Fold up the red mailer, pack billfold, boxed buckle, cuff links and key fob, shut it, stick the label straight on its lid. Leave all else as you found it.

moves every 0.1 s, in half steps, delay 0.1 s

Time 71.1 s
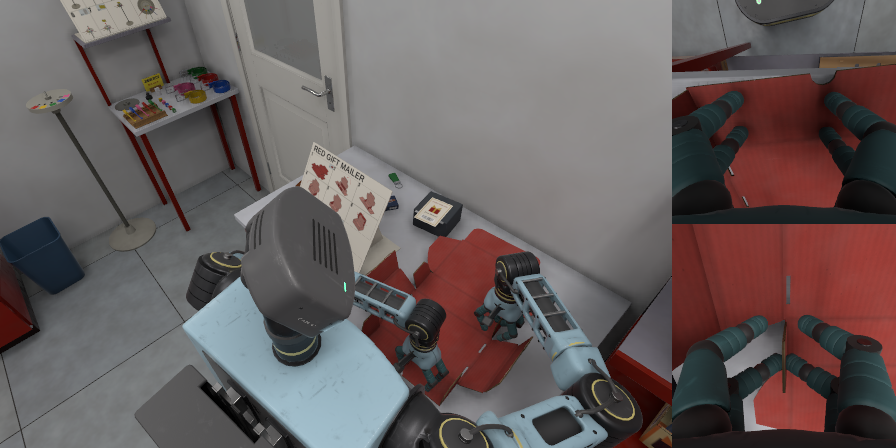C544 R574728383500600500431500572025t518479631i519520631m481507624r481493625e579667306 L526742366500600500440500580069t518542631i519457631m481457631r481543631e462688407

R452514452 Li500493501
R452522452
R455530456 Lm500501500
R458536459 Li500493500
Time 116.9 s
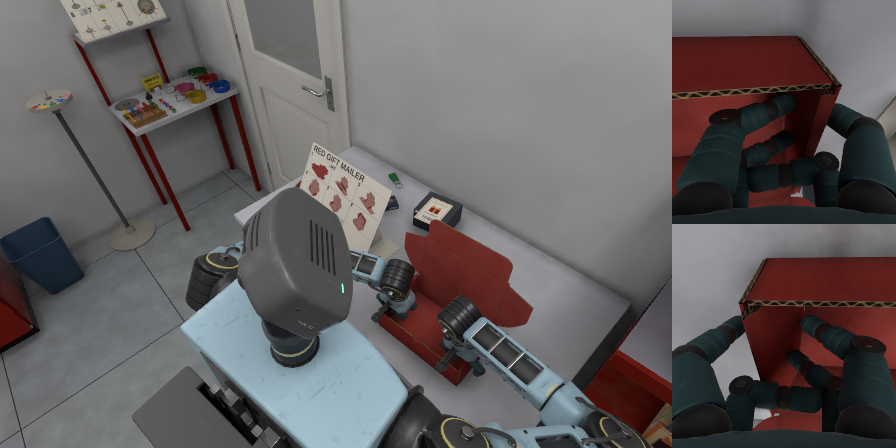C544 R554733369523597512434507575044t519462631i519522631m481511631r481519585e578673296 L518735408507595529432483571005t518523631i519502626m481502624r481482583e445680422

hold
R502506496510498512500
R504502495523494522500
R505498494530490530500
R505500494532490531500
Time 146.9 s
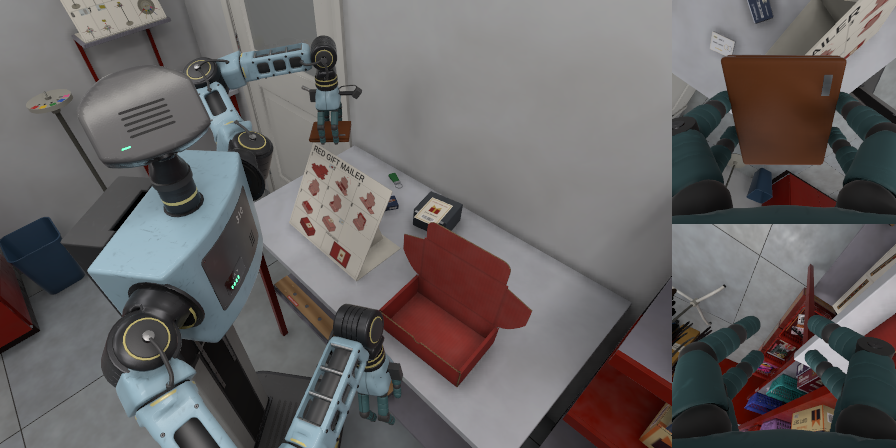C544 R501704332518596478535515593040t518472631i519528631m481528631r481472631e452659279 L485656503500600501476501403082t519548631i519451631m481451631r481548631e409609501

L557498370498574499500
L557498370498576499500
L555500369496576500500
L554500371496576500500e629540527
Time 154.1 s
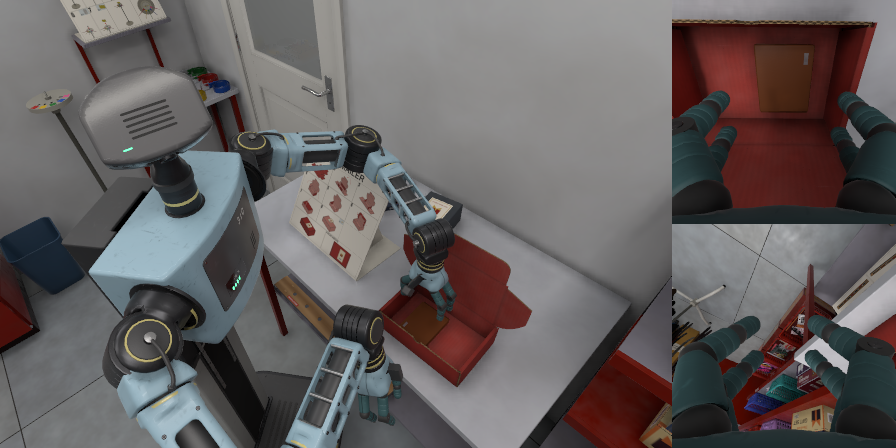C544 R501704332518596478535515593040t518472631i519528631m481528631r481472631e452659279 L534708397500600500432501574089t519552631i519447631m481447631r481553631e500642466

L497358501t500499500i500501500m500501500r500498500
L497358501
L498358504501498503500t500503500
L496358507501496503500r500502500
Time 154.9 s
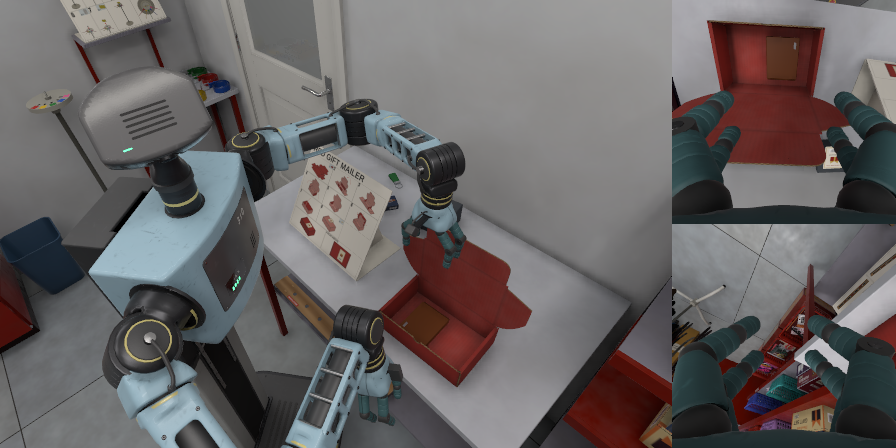C544 R501704332518596478535515593040t518472631i519528631m481528631r481472631e452659279 L533662402500600500425500567086t519551631i519449631m481449631r481551631e500624471

L483462630501424503500
L481482640501418503500
L482496642501416503500
L480500642502414501500
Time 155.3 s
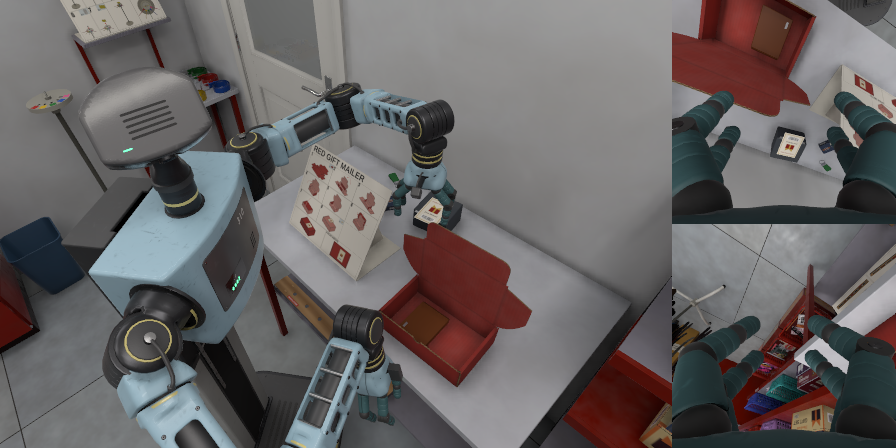C544 R501704332518596478535515593040t518472631i519528631m481528631r481472631e452659279 L531655423500600499405501530086t519551631i519449631m481449631r481551631e489623486

L480500642502414501500
L480498642502414501500
L480498642501414503500
L480498642502414501500
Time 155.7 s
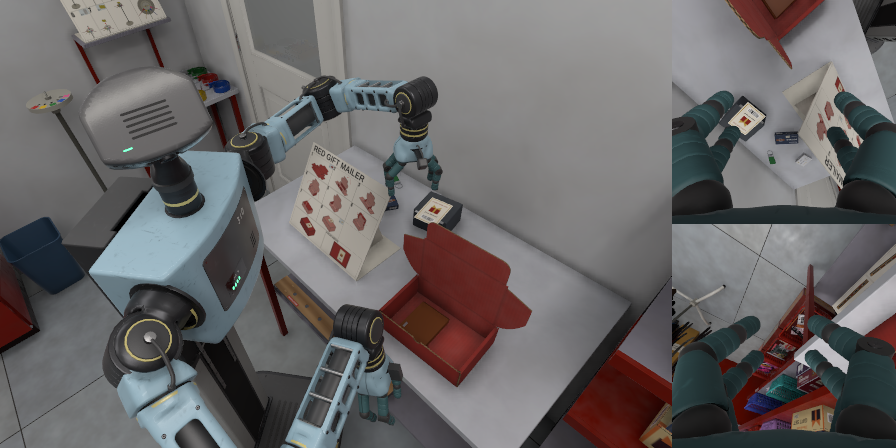C544 R501704332518596478535515593040t518472631i519528631m481528631r481472631e452659279 L528655446501600499402500481086t519551631i519449631m481449631r481551631e474625499

L479500643502414501500
L479500643502414501500
L480500642502414501500
L480498642502414501500
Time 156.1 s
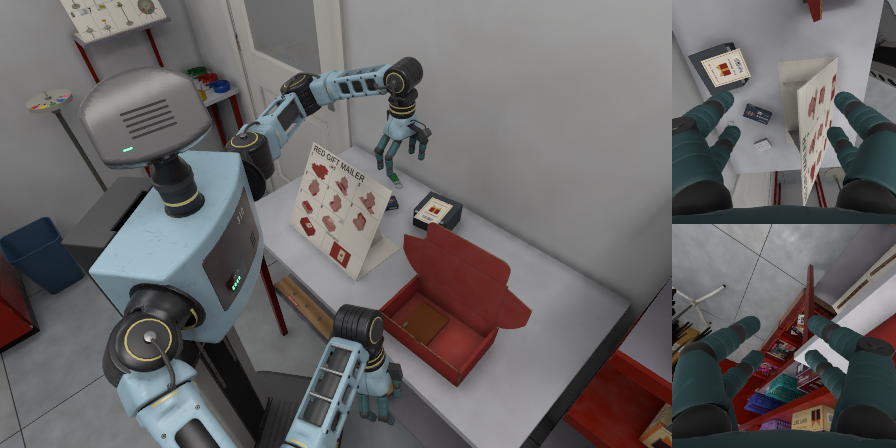C544 R501704332518596478535515593040t518472631i519528631m481528631r481472631e452659279 L526656470500600499423499437086t519551631i519449631m481449631r481551631e460626506

L483498641502416501500
L482498642502416501500
L480502642502414501500
L479510639504416502500
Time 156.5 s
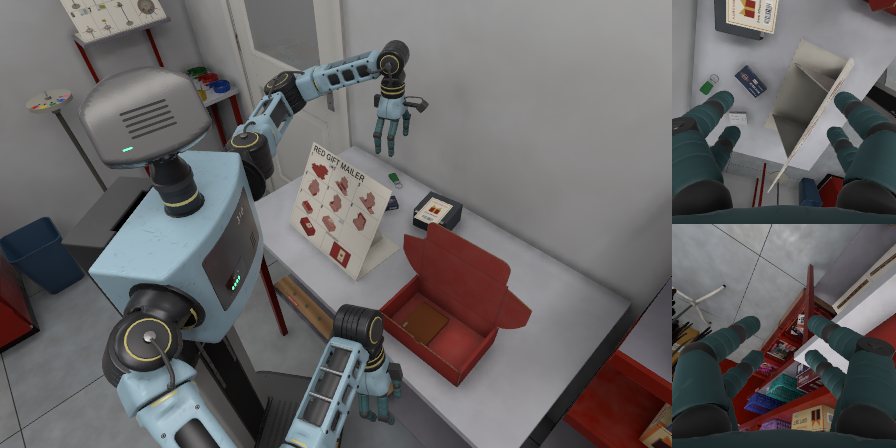C544 R501704332518596478535515593040t518472631i519528631m481528631r481472631e452659279 L523655494500600499461499408086t519551631i519449631m481449631r481551631e451626508

L481534626504422500500e471506506
L484562610504432500500e473508505
L487594581503450499500e473508505
L490616553503468499500e476506504
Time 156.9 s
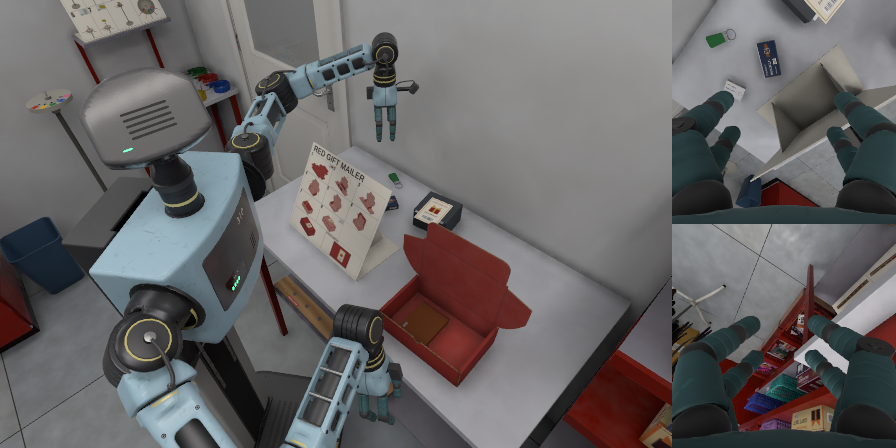C544 R501704332518596478535515593040t518472631i519528631m481528631r481472631e452660279 L521662514499600499504499400087t519551631i519449631m481449631r481551631e446627509

L491632527
L492638512
L495640502
L496640498
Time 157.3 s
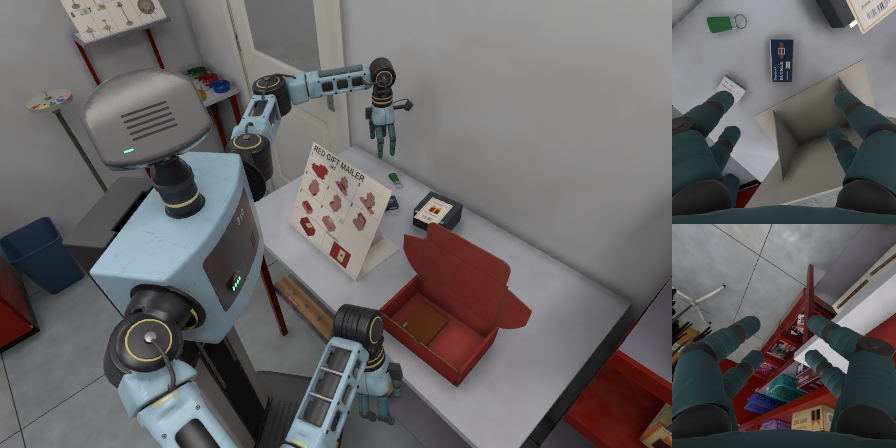C544 R501704332518596478535515593040t518472631i519528631m481528631r481472631e452660279 L520684520499600500514500401087t519551631i519449631m481449631r481551631e444627509

L496642498
L496642500
L496642500
L496634500
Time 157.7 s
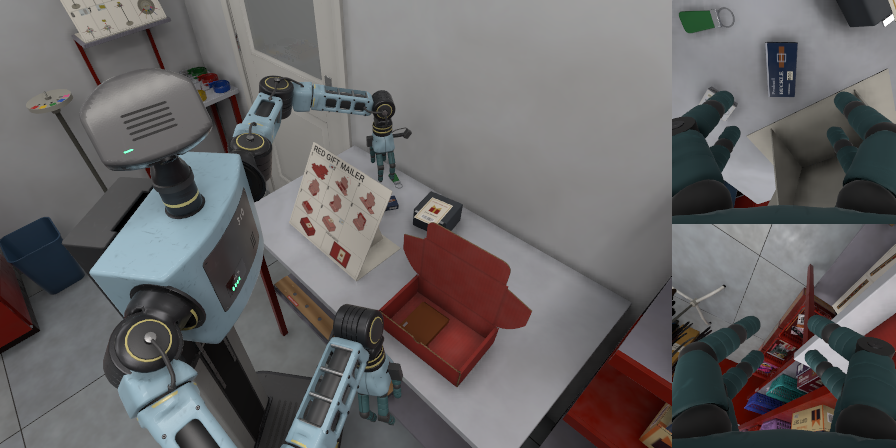C544 R501704332518596478535515593040t518472631i519528631m481528631r481472631e452660279 L520708520499600500514500401087t519551631i519449631m481449631r481551631e449629509

L496594500
L494550499
hold
hold
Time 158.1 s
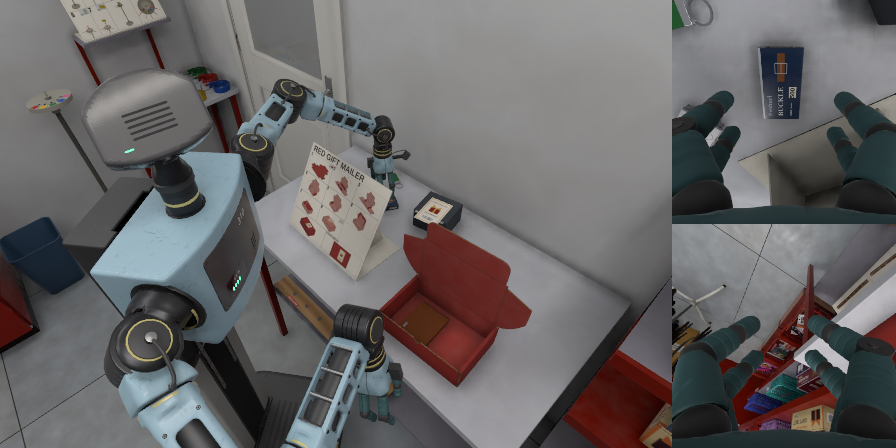C544 R501704332518596478535515593040t518472631i519528631m481528631r481472631e452660279 L520723520499600500514500401087t519551631i519449631m481449631r481551631e454631508

hold
hold
hold
hold
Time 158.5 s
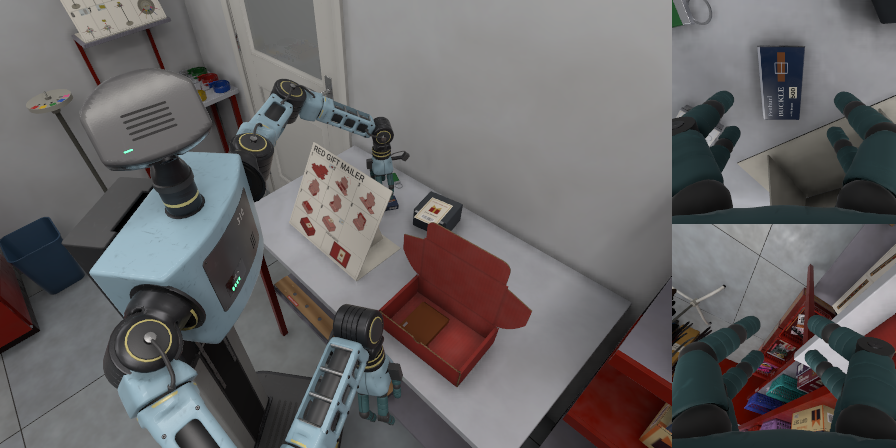C544 R501704332518596478535515593040t518472631i519528631m481528631r481472631e452660279 L520723520500600500514500401087t519551631i519449631m481449631r481551631e453631508

L500498496
hold
hold
hold
hold
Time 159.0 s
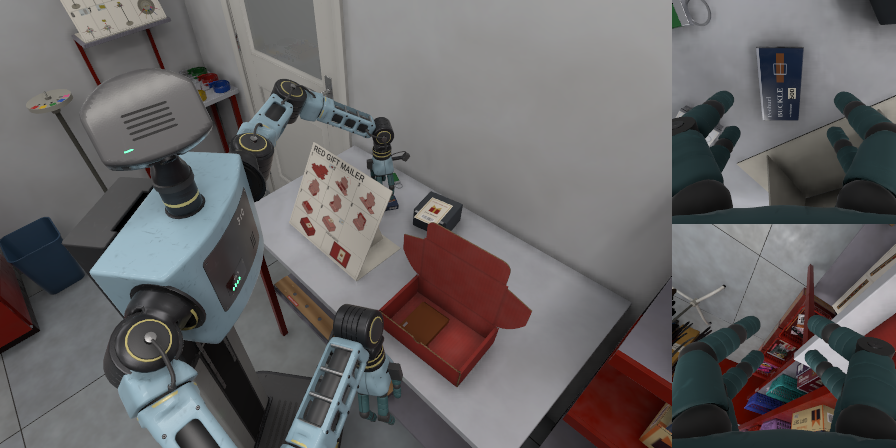C544 R501704332518596478535515593040t518472631i519528631m481528631r481472631e452660279 L520723519500600500514500401087t519551631i519449631m481449631r481551631e454631508

L499524502500498500500t500499500i500501500
L500550504t500492501i500513501m500512501r500488501
L500566504500498500500t500497500i500503500m500503500r500497500
L500564504t500489500i500517500m500517500r500483500
L499554502501498498500t500502499i500497499m500497499r500503499
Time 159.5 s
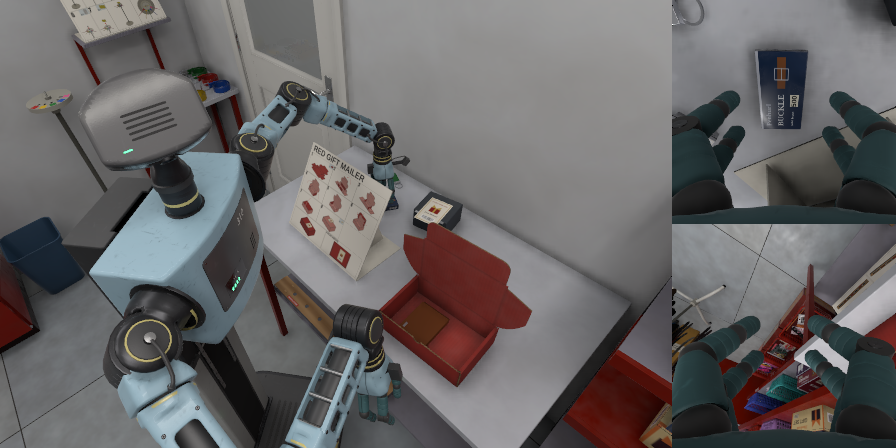C544 R501704332518596478535515593040t518472631i519528631m481528631r481472631e452660279 L520731520499600500515500401075t519546632i519455632m481455632r481545632e459634506

L497546501
L498540499
L498536499t500502500
L498524499i500498500
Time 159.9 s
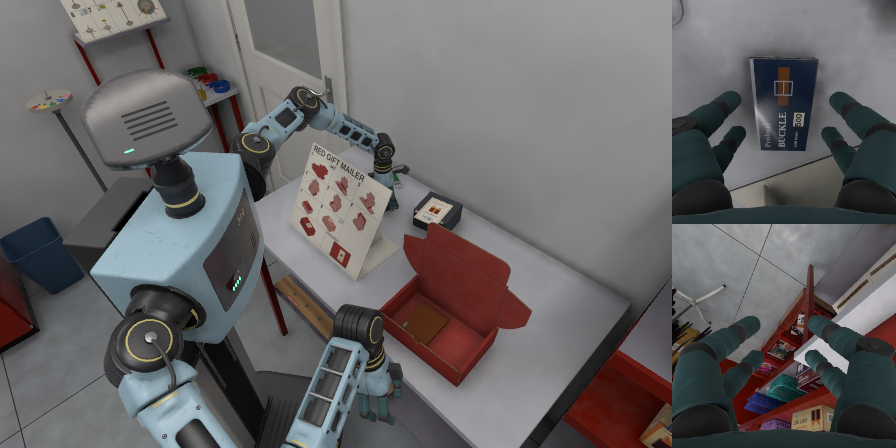C544 R501704332518596478535515593040t518472631i519528631m481528631r481472631e452660279 L520739520500600500516500401078t519548631i519453631m481453631r481547631e463637505

hold
hold
L496498498
hold
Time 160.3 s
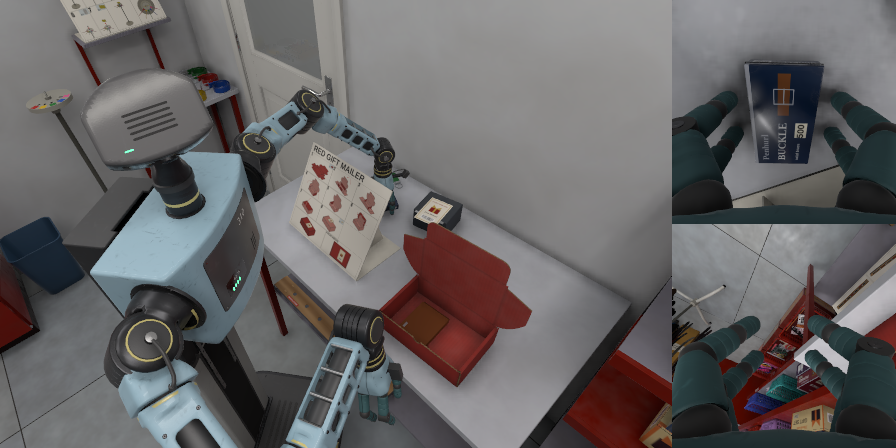C544 R501704332518596478535515593040t518472631i519528631m481528631r481472631e452660279 L521742521500600500516500401080t519548631i519452631m481452631r481548631e463638504

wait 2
Lt500495500i500505500m500506500r500495500
hold
Lt500495500i500505500m500506500r500495500
Lt500495500i500505500m500506500r500495500
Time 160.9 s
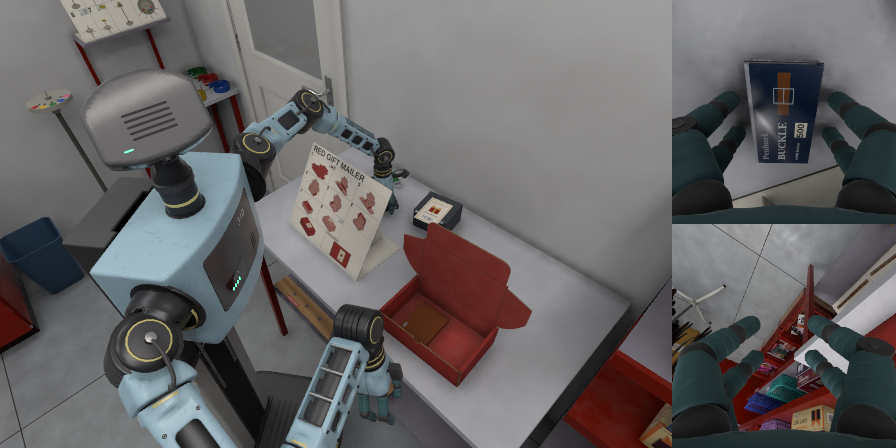C544 R501704332518596478535515593040t518472631i519528631m481528631r481472631e452660279 L520742520500600500516500401072t519544631i519456631m481456631r481544631e463638504

Lt500495500i500505500m500506500r500495500
Lt500495500i500505500m500505500r500495500
Lt500495500i500505500m500505500r500495500
Lt500495500i500505500m500505500r500495500
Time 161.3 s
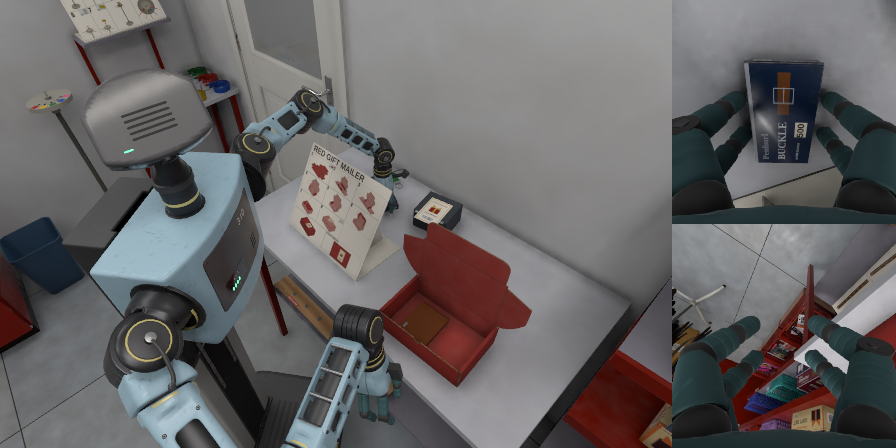C544 R501704332518596478535515593040t518472631i519528631m481528631r481472631e452660279 L520742521500600500516500401062t519538631i519461631m481462631r481539631e463638504

Lt500495500i500505500m500505500r500495500
Lt500495500i500505500m500505500r500495500
Lt500499500i500505500m500500501r500495500
Lt500501500i500501500m500499500r500499500
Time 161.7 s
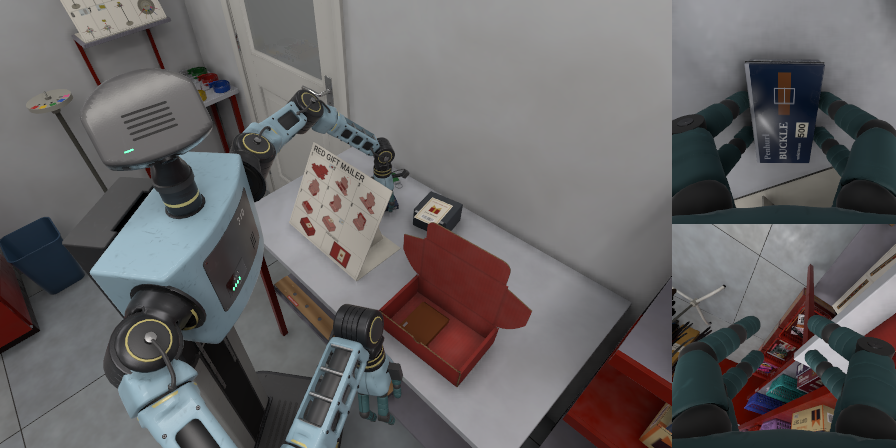C544 R501704332518596478535515593040t518472631i519528631m481528631r481472631e452660279 L520742521500600500516500401051t519533631i519466631m481466631r481533631e463638504

Lt500492498i500512498m500513498r500488498
Lt500482496i500525494m500527493r500476494
Lt500476494i500534489m500535489r500466489
hold
Lt500478494
hold
Li500534489
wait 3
L498494499
L498478499
L498460499
L496446498
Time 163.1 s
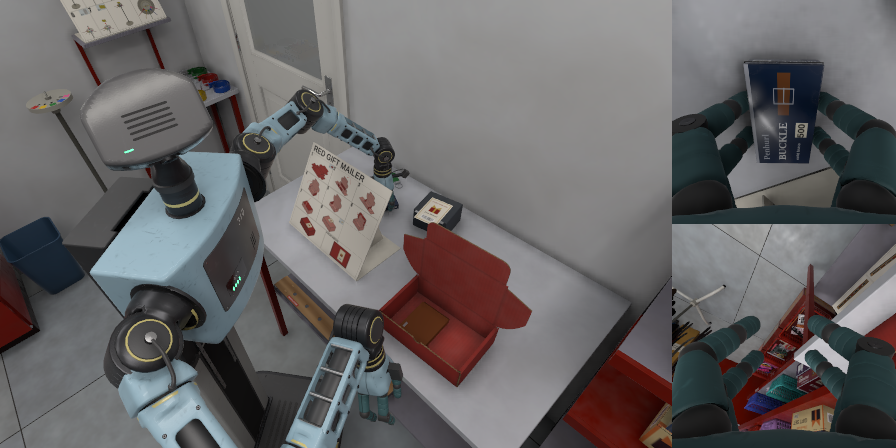C544 R501704332518596478535515593040t518472631i519528631m481528631r481472631e452660279 L521740521500600500516500401049t519532630i519467631m481467631r481532631e462636505

L497440496
L497438496
L498440499
L498458499
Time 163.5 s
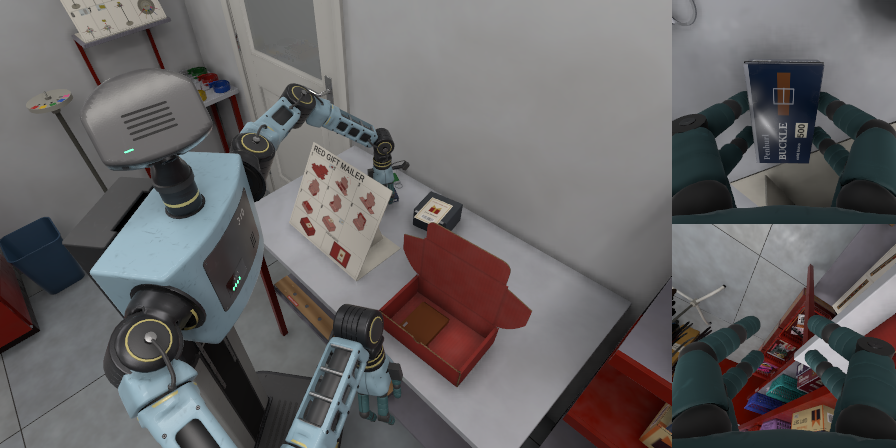C544 R501704332518596478535515593040t518472631i519528631m481528631r481472631e452660279 L520731520500600500516500401049t519532630i519467631m481467631r481532631e457633507

hold
hold
L499496497
hold
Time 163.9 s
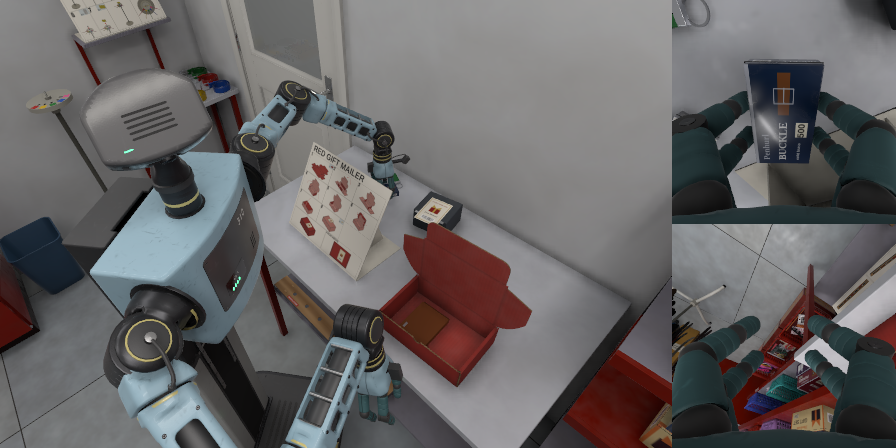C544 R501704332518596478535515593040t518472631i519528631m481528631r481472631e452660279 L521727521500600500516500401049t519532630i519467631m481467631r481532631e456632507

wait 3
L496496498
hold
hold
L496498498
hold
hold
L496452498
L496406498
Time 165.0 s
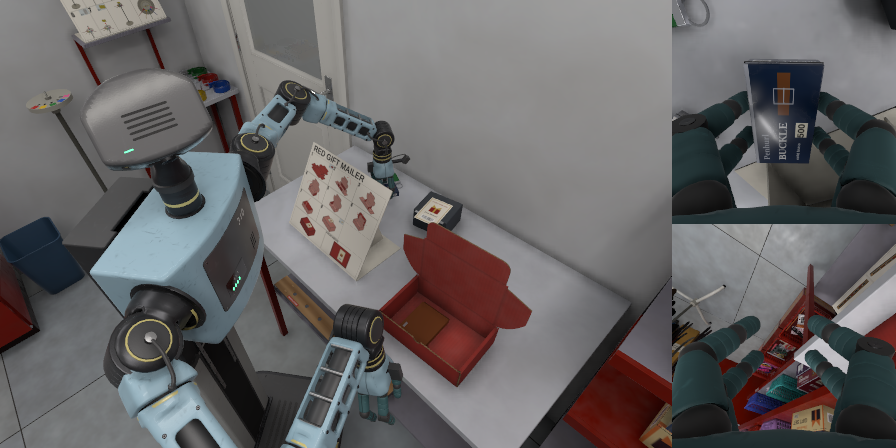C544 R501704332518596478535515593040t518472631i519528631m481528631r481472631e452660279 L520727520500600500516500401049t519532630i519467631m481467631r481532631e455632507

L498370499
L496360498
L498358499e465488508
L498358499e471494504
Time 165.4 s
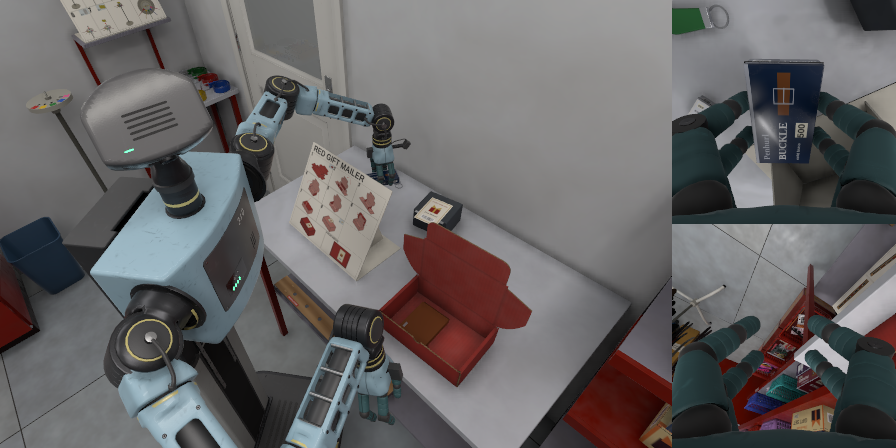C544 R501704332518596478535515593040t518472631i519528631m481528631r481472631e452660279 L520707520501600500516500401049t519532630i519467631m481467631r481532631e447627509

L497360501
L496360498
L497358496499502502500
L498358490499504502500
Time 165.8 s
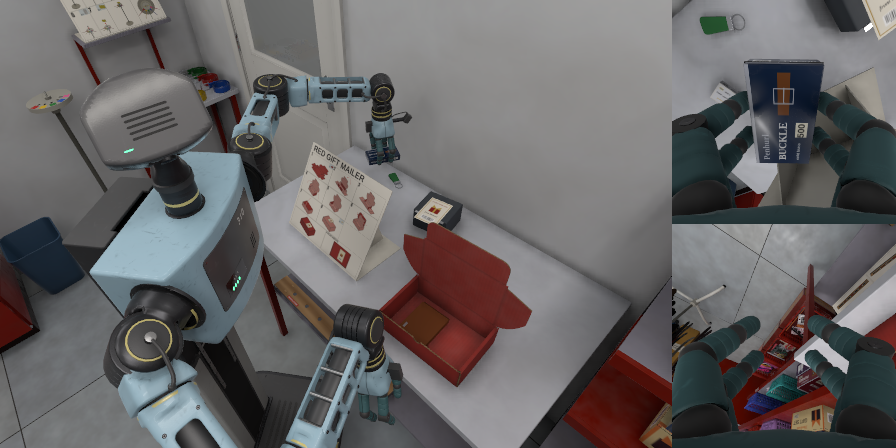C544 R501704332518596478535515593040t518472631i519528631m481528631r481472631e452660279 L520684520501600500515500401049t519532630i519467631m481467631r481532631e444626509

L500364473499514502500
L503376453499528502500
L508404419502546501500
L510432393502562501500
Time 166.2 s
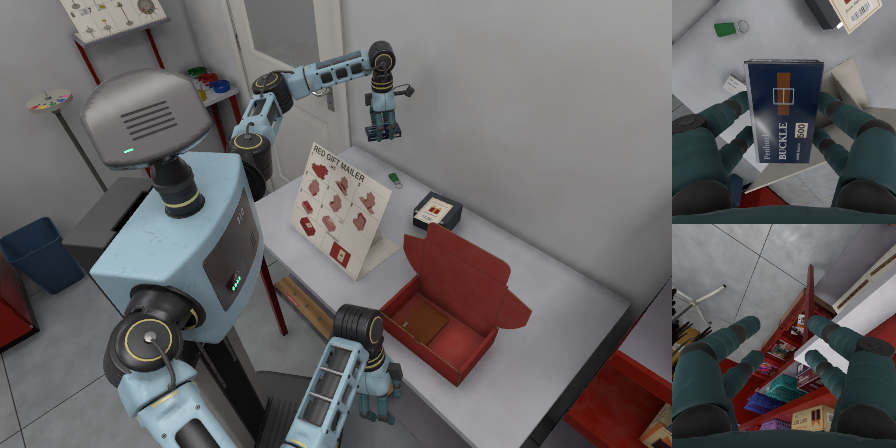C544 R501704332518596478535515593040t518472631i519528631m481528631r481472631e452660279 L521662516501600500506500400049t519532630i519467631m481467631r481532631e447626509

L513462373500574500500
L513482364499580502500
L513494359499582502500
L514498358499582502500
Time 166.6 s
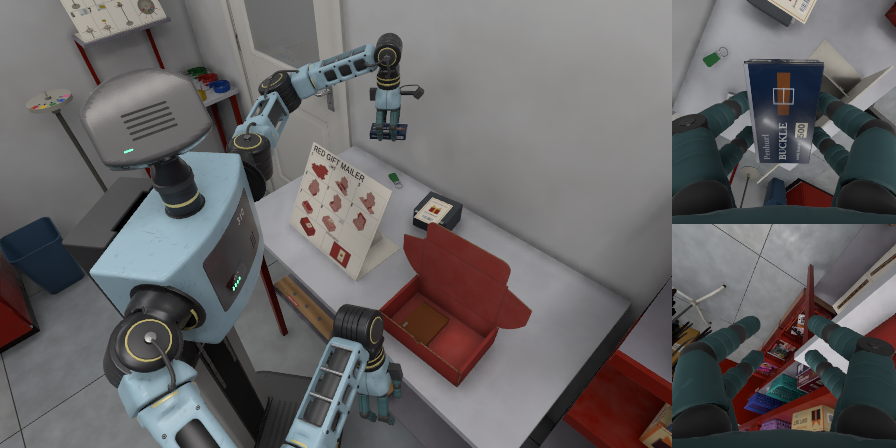C544 R501704332518596478535515593040t518472631i519528631m481528631r481472631e452660279 L523655495500600501465501406049t519532630i519467631m481467631r481532631e453626508

L514498358497582501500
L514498358497582501500
L513498359498582499500
Re500500500 L514498358498582499500e581502462
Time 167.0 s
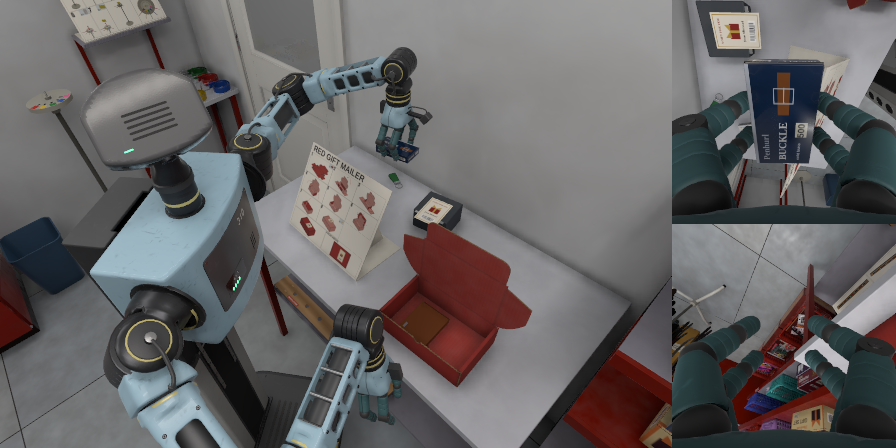C544 R501704332518596478535515593040t518472631i519528631m481528631r481472631e452660279 L526655472500600501426500433049t519532630i519467631m481467631r481532631e464627504

L514498358498582499500e585498454
L514498358498584499500
L514498358500584500500
L514498358500582500500
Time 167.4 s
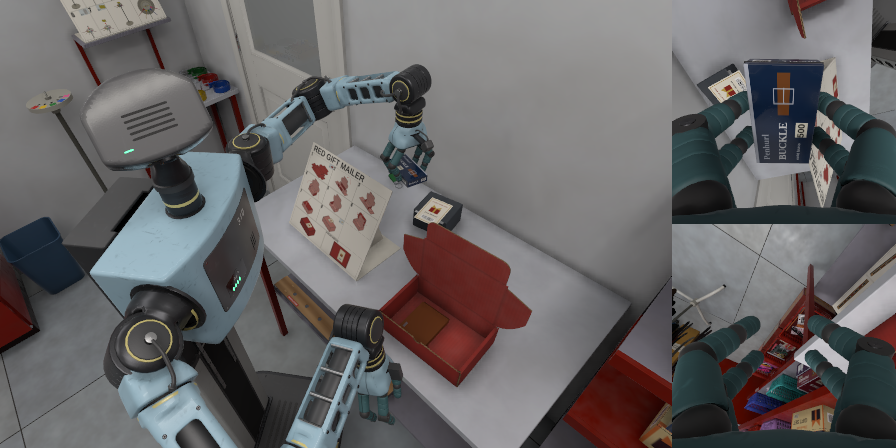C544 R501704332518596478535515593040t518472631i519528631m481528631r481472631e452660279 L529655449500600500403500474049t519532630i519467631m481467631r481532631e478627496

Re500500500 L514498358497582501500e584488423
L513498359497582501500e575476419
L513498359498582499500e570468412
L514502362498580499500e567478404
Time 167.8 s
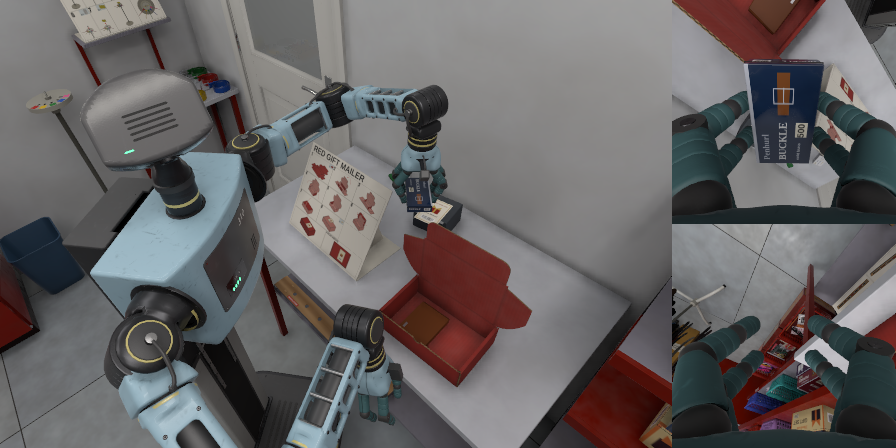C544 R501704332518596478535515593040t518472631i519528631m481528631r481472631e452660279 L532655426499600500402499521049t519532630i519467631m481467631r481532631e492624483

L512516366498578499500e557488406
L512538375498574499500
L509570400499560497500
L506598427499544497500
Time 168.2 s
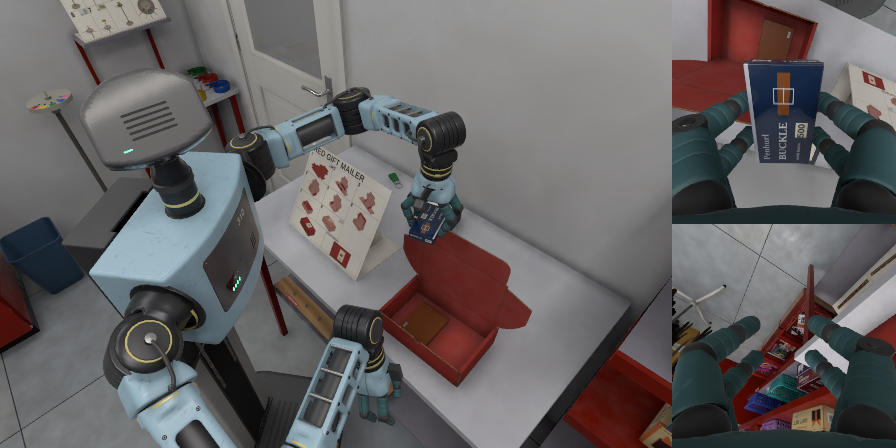C544 R501704332518596478535515593040t518472631i519528631m481528631r481472631e452660279 L535659404499600501421499561049t519532630i519467631m481467631r481532631e501624468

L502622459498526499500
L499632479
L498638495
L496638498
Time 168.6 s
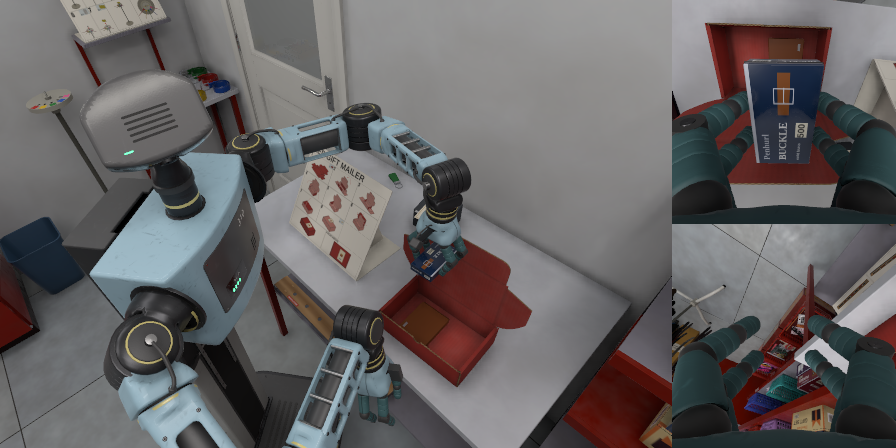C544 R501704332518596478535515593040t518472631i519528631m481528631r481472631e452660279 L536679396499600501432499573049t519532630i519467631m481467631r481532631e502632464

L497640501
L497638501
L497634501499500497500
L496628503
